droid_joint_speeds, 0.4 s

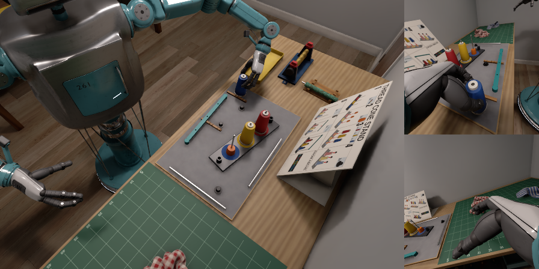R joints 5 64 2 132 75 -40 64, 448 -205 209, 10 86 -50, 99 -12 0, 96, tips 15 -12 123, 21 106 124, 4 106 125. L joints 47 90 -62 63 149 -77 -63, 351 547 93, -25 -44 -86, -88 48 0, 47, tips 16 -18 124, 21 -78 125, 4 -80 125. Torso joints 285. Base. Camera 878 -73 860, -44 33 -84, 59 81 1

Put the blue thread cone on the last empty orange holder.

[0.00, 0.00, 0.00, 0.00, 0.00, 0.00, 0.00, 0.00, 0.000, 0.000, 0.000, 0.000, 0.000, 0.000, 0.000, 0.000, 0.000, -0.01, 0.01, -0.01, 0.01, 0.01, 0.01, -0.01, 0.55, -0.001, -0.005, 0.002, 0.000, 0.011, 0.001, 0.000, 0.012, 0.001, 0.000, 0.000, 0.000, 0.000]
